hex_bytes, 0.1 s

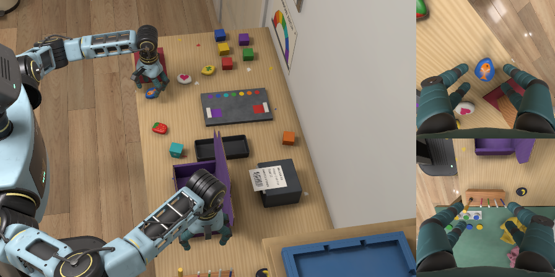R 20 1228 612, 0 100 0, 99 0 16, 70, tips 19 -43 131, 19 43 131, -19 43 131, -19 -43 131. L -160 1447 1289, 0 100 0, -84 0 55, 55, tips 19 35 131, 19 -35 131, -19 -35 131, -19 35 131. Base. Camera 1492, 2 80 59, 100 -2 0

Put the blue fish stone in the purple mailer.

8008008008008008006018008008008008008008008008008008008007FE7FF82A800800800818800800800800800800800800800800800800800800800
